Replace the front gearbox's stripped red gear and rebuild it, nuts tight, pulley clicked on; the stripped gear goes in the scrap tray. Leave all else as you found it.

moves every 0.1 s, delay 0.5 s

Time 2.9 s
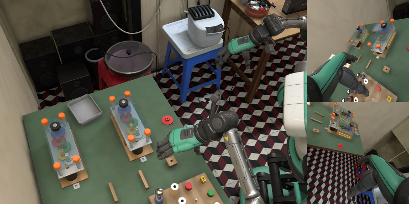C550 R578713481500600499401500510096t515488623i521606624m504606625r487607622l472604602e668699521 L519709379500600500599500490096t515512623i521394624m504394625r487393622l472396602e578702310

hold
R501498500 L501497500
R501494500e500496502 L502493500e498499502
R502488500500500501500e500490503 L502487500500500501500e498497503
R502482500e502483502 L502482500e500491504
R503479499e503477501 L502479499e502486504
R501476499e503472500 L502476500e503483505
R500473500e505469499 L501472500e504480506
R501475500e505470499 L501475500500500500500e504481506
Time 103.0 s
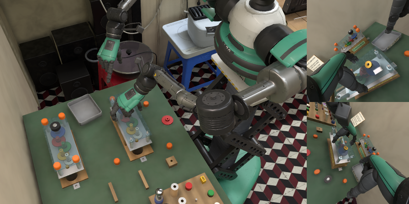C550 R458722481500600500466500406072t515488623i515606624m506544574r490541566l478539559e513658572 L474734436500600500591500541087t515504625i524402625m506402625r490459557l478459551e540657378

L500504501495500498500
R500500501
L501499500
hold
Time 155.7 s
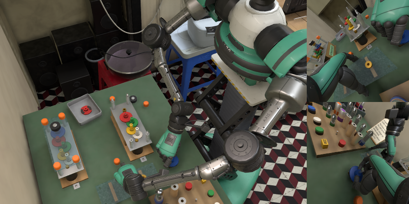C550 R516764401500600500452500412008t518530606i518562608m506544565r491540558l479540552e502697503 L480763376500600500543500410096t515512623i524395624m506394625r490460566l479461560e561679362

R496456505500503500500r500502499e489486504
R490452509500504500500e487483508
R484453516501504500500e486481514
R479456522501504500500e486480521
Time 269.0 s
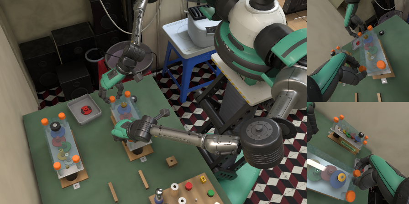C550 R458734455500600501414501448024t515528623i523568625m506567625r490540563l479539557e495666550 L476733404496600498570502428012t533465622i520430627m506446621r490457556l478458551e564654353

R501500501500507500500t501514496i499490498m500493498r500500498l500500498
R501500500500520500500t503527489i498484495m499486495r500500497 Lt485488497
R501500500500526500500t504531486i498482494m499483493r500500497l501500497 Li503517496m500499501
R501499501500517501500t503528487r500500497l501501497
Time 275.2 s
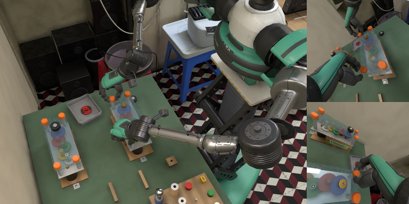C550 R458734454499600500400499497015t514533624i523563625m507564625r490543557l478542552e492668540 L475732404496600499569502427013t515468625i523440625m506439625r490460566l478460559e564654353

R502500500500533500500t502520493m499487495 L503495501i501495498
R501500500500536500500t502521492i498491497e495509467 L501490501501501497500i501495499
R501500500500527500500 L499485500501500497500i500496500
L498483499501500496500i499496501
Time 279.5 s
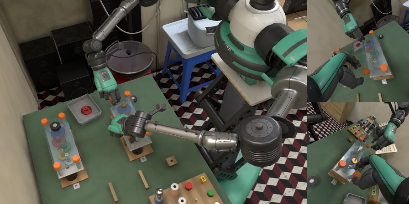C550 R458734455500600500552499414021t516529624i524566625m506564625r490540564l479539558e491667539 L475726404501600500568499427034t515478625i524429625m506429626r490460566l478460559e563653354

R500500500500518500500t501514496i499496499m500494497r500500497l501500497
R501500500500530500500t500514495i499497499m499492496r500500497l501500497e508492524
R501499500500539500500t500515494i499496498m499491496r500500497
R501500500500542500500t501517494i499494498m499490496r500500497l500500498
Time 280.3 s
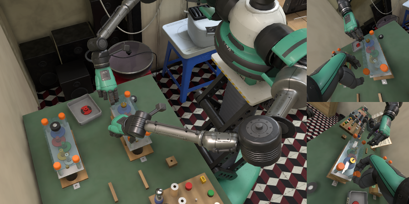C550 R458734455500600501516501401015t516533624i523561624m506564625r490540562l479539556e494664547 L475726404501600500568499427034t515478625i524429625m506429626r490460566l478460559e563653354

R500499501t505522491i499492497m499484493
R499499501501501500500t505521492m500485494r499501499l500501499
Rt505520493i499493498
Rt504519493i498494498m499486494r500501499l500501499
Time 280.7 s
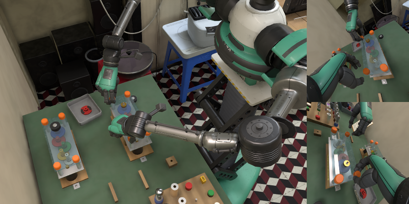C550 R458734455500600499469499405013t514534623i523560624m507564625r490540559l479540553e496661553 L475726404501600500568499427034t515478625i524429625m506429626r490460566l478460559e563653354

Rt504517493i498495498m499487494r500502499
R500500501501511500500t504516494
R501500501501524499500
R501500501500536499500t504519493i499493498m500486494e502510500
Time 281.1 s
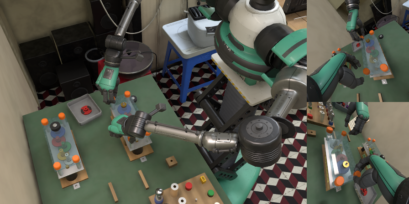C550 R458734455500600500467500406013t514534623i524560624m506564625r490541557l478541551e496661553 L475726404501600500568499427034t515478625i524429625m506429626r490460566l478460559e563653354

R500500501500544500500t505520492i499492497e502520496
R500499502500545500500t506521492m499484493
R499499503500541500500t508520492
R499499503501530500500m498482493
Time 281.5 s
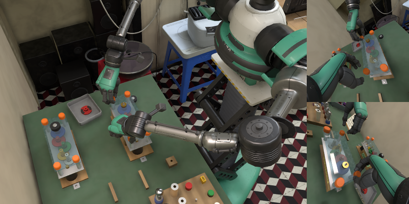C550 R458734454500600500453500412014t514534623i523561624m506565625r490543556l478542551e496662553 L475726404501600500568499427034t515478625i524429625m506429626r490460566l478460559e563653354

R500499504501516500500i499494498
R500499504t510520492
Rt511520492m498484493
hold
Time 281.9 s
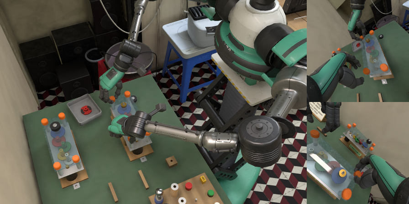C550 R458734454500600499412500452013t512534623i523559624m507566625r490543556l478542551e496669550 L475726404501600500568499427034t515478625i524429625m506429626r490460566l478460559e563653354

R499499504501509500500t511518493m499483493
R499500504501521499500
R499500504501536499500
R499500504501548499500t512518493i499495498m498485494e490514462
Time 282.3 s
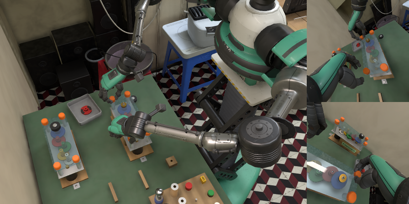C550 R458734454500600499407499463013t511535623i523559624m507566625r490543556l478542551e495670547 L475726404501600500568499427034t515478625i524429625m506429626r490460566l478460559e563653354

R499500504501551499500e491514458
R500500505501545499500e494513462
R501500507502532499500t508518494i499496499m497478491
Rt500511496i499497499m497477490
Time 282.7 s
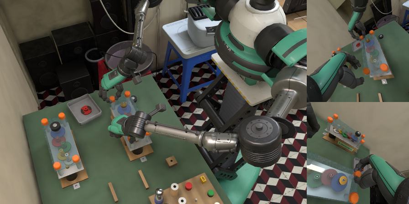C550 R458734453500600499401500488013t512534623i524559624m508566625r490543556l478542551e494673542 L475726404501600500568499427034t515478625i524429625m506429626r490460566l478460559e563653354

R504500507t494512496i499497499m498485495
R505500507501502499500t493510496
Rt493508497i500499500m500488496
Rt493504499i500501501m500489497
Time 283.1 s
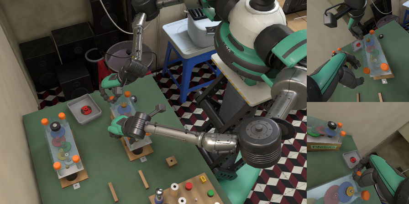C550 R457734453499600499411500545002t524543620i523555622m507565625r490543556l478542551e491678527 L475727403501600501568499427034t515478625i524429625m506429626r490460566l478460559e563653354

Rt493502500i500502501m500491497l500500501 L502498502500499500500
R505501507501500498500t492494501i500507501m500497498r500498503l501499503 L502497502499498501500
Rt492484502i501513502m499504499r500497506l501498507 L502495502499497502500t500505500i500495500m500495500
R504501507502499499500t492482502i501515502m499506499r500498509l500498504 L502495502499496501500t500511500i500489500m500489500
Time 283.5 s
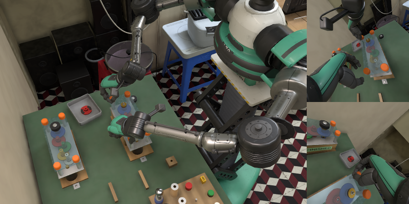C550 R457734453499600499412499548002t524543621i523555623m506564626r490543556l478542551e491678526 L475727404501600501568499427034t515478625i524429625m506429626r490460566l478460559e563653354

Rt492483501i500513501 L502494501500496500500t500512500i500488500m500488500
R501500502500499499500t496491501i500505500r500500504l500500502 L502494500500496500500e502491499
R500500500500499499500t499498500i500501500 L503496498500496500500
R500499499 L504495498500496500500
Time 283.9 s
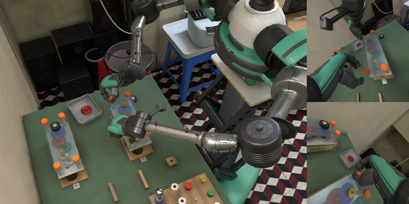C550 R457734453499600499412500548012t522536623i523561624m507566626r490541559l479540554e491678527 L475726404500600500570500428036t515478625i524428625m506428626r490460566l478460559e563652353

R501498499500495500500t501502500l500500502 L506496498500496500500
R501496500500487500500 L507494498500496500500
R501496501500482500500l501500501 L508494497500496500500
R501495501500481500500 L508494497500496500500
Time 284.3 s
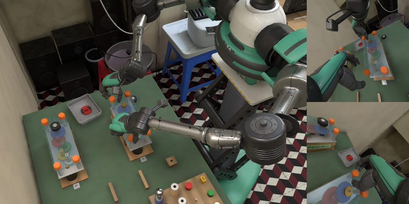C550 R458734455500600500412500547036t514521624i524572625m506571625r490540566l478539558e491678528 L476724404500600500574500433059t514490625i524416625m507416626r490460566l478460559e564648353

R500494500500481500500 L508494497500496500500
R500493500500480501500 L509494497500496500500
R500493500500480501500 L511494496500496500500
R501493500500481500500e502489517 L511494496500496500500
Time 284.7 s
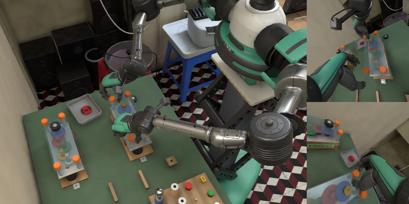C550 R458733454500600500406500533034t515522624i524571625m506571625r490540566l478539559e491676531 L479722403500600500578500437059t515490625i524416625m507416626r490460566l478460559e567646351

R501493500500481500500t500502500i500499500m500499500 L511494496500497499500
R502493501500481500500t500508499i500496500m500496499r500500499l500500499 L510495496500497499500e508492497
R502494501500481500500t500502500i500499500m500499500r499500500l500499500 L510495496500496500500
R503494502500481500500t500499500r500500501 L510494496500496500500
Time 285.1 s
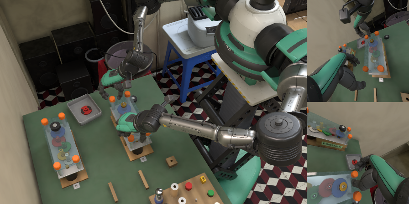C550 R458730454500600500400500505034t515523624i524571625m506571625r490540566l479539559e493673538 L483719401500600500581500442059t515490625i524416625m507416626r490460566l478460559e571643349

R505495503500481500500i500501500r500500501l500500501 L511495496500496500500
R507496503499481500500 L511495496500496500500
R508497504499481500500 L511495496500496500500
R509497505500480500500 L511495496500496500500
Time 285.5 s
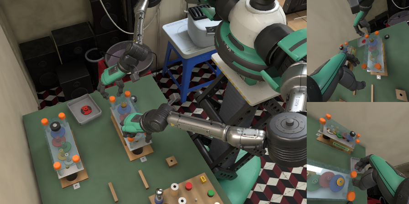C550 R459728454500600501402500478026t515527624i524569625m506569625r490540566l479539559e494669545 L487717400500600500584500446059t515490625i524416625m507416626r490460566l478460559e576640348

R510497505500481500500 L511495496500496499500
R511497505500481500500 L511494496499497499500
R511498506500481499500 L511495496499497500500
R511498506500481499500 L511495496500496500500
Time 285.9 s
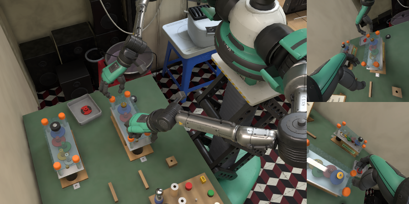C550 R461726456499600500412499452030t515524624i524570625m506570625r490540567l479539560e497667552 L491715398500600500587501451059t515490625i524416625m507416626r490460566l478460559e581639346

R511499506500481500500 L510495496500496500500
R510500505500480500500 L510495496500496500500
R509501505500480500500 L509496497500496500500
R508501504500481500500 L508496497500496500500
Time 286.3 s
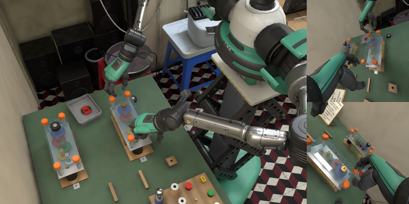C550 R465725458500600500429500430031t515524624i524570625m506570625r490540567l479539560e501664558 L496713396500600500590500456059t515490625i524416625m507416626r490460566l478460559e586638344

R507501504500481500500e501493502 L507497497500496500500
R505502503500481500500e500495501 L507497497500497500500
R504503502500481500500 L506497497500496499500
R503504502500480500500 L505497498500496499500
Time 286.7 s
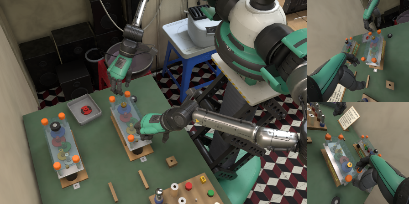C550 R470725460500600500451500413031t515524624i524570625m506570625r490540567l479539560e503662562 L500711395500600500592500461059t515490625i524416625m507416626r490460566l478460559e591639343

R502504501500480500500 L505497499500496500500
R501504501501480500500 L504498499500496500500
R500504500501481500500 L503499499500496500500
R500503500500481500500 L502499499500497500500
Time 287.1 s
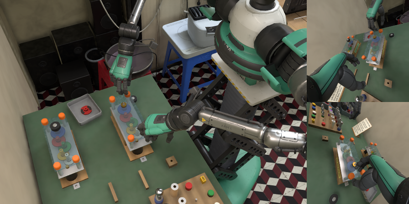C550 R472726461500600500477500403031t515524624i524570625m506570625r490540567l479539560e504661563 L503710393500600500594500466059t515490625i524416625m507416626r490460566l478460559e595639343

R500502500500485500500 L502499499500497500500
R500500500500492500500
hold
hold
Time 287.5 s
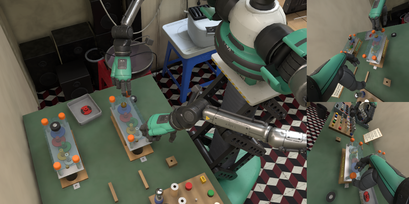C550 R472728462500600500505500400031t515524624i524570625m506570625r490540567l479539560e502662561 L505709393500600500596500472059t515490625i524416625m507416626r490460566l478460559e597639342

hold
hold
hold
R500500501
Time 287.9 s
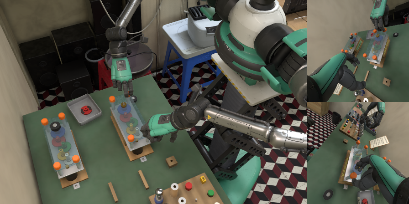C550 R473728461500600500519500402031t515524624i524570625m506570625r490540567l479539560e501663559 L505709393500600500597500474059t515490625i524416625m507416626r490460566l478460559e598639342

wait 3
R499506500
R498512500
R498514500
R499512500t500502500i500497500m500497500
R500507499t500504500i500495500m500495500
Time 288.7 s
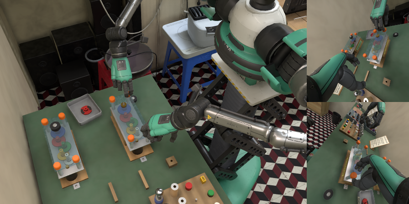C550 R473728462500600500518500402031t515524624i524570625m506570625r490540567l479539560e501663559 L505709393500600500597500474059t515490625i524416625m507416626r490460566l478460559e598639342

Rt500504500i500495500
R500500500500501500500t500504500i500495500m500495500
Rt500503500i500496500m500495500
R500500500500501500500t500503500i500497500
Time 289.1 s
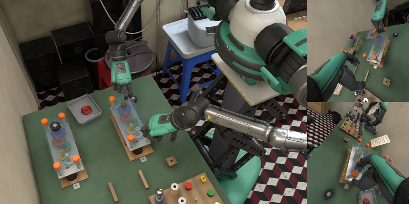C550 R472733462500600500518500402030t515525624i524569625m506569625r490540567l479539560e500665558 L505709393500600500597500474059t515490625i524416625m507416626r490460566l478460559e598639342

R500500500500503500500t500504499i499497499m500497499r500500499
R500500501500515500500t501517495i498492497m500492496r500500497l500500498
R501500501500528500500t503527489i498487495m500487494l501500497
R501500501500535500500r500500497
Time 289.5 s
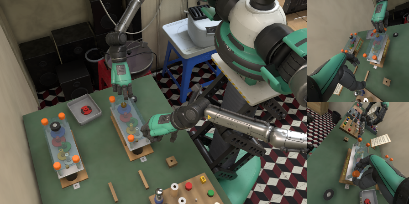C550 R472734461500600500517500402019t515529624i524563626m506564626r490540567l479539560e500665558 L505709393500600500597500474059t515490625i524416625m507416626r490460566l478460559e598639342

R501499501499535500500t505525491i498487496m499486494r500500497l501501497e506494508
R500499500499523500500t507523491i498489496r500500497
Rt509521493i498491497m499487495r500500497l500500498
Rt511517494i498493498m499489496r500500497l500500498
